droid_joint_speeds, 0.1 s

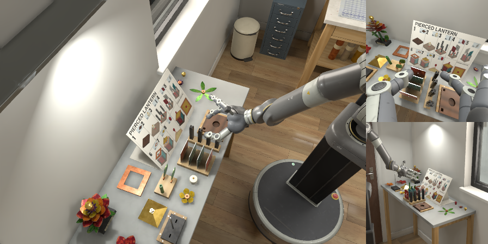R joints 15 30 -37 135 164 40 -83, 433 -471 1140, 46 -68 -56, -79 -60 8, 66, tips 0 -46 176, 30 124 157, 0 43 178, -30 124 157. Torso joints 929. Base. Camera 937 -63 2154, -36 -41 -84, -72 69 -3

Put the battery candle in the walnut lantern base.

[-0.50, 0.30, -0.41, -0.05, 0.06, -0.06, 0.45, 0.57, 0.000, 0.000, 0.000, 0.000, 0.000, 0.000, 0.000, 0.000, 0.000, 0.000, 0.000, 0.000, 0.007, 0.000, 0.000, 0.00]
